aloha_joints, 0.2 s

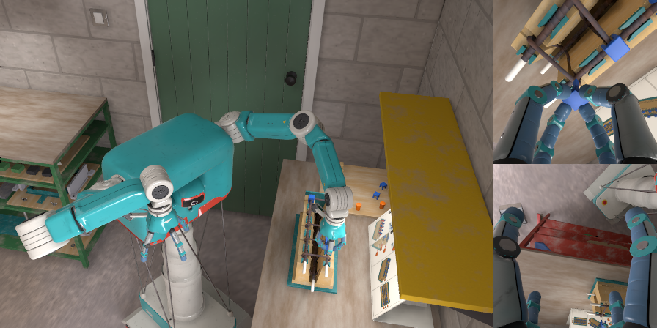R joints 113 83 -69 119 -52 103 157, 322 -266 369, 0 1 -100, 0 100 1, 126, tips 0 -73 123, 72 0 123, 0 72 123, -72 0 123. L joints 112 38 -113 65 -53 73 160, 577 175 186, 0 0 -100, -54 84 0, 17, tips 0 15 122, 15 0 123, 0 -15 123, -15 0 123. Torso joints 392. Base. Camera 1027 -716 1287, -53 58 -62, 73 69 1
[1.954, 0.663, -1.972, 1.131, -0.925, 1.282, 2.794, 0.13, 0.000, 0.015, 0.122, 0.015, 0.000, 0.123, 0.000, -0.015, 0.123, -0.015, 0.000, 0.123, 1.981, 1.441, -1.204, 2.076, -0.901, 1.799, 2.740, 1.00, 0.000, -0.073, 0.123, 0.072, 0.000, 0.123, 0.000, 0.072, 0.123, -0.072, 0.000, 0.123, 0.392, 0.000, 0.000, 0.000]

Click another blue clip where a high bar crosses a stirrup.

[1.943, 0.664, -1.972, 1.135, -0.928, 1.269, 2.793, 0.02, 0.000, 0.003, 0.116, -0.005, 0.000, 0.112, 0.000, 0.006, 0.112, 0.005, 0.000, 0.111, 1.980, 1.440, -1.204, 2.076, -0.901, 1.799, 2.740, 1.00, 0.000, -0.073, 0.123, 0.072, 0.000, 0.123, 0.000, 0.072, 0.123, -0.072, 0.000, 0.123, 0.392, 0.000, 0.000, -0.001]
